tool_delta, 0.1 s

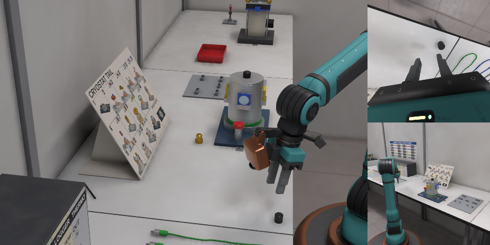R 243 746 1179, -17 98 -4, 33 1 -94, 40. Camera 827, 0 44 90, 100 -1 0

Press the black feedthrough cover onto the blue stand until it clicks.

R495540514499492500500
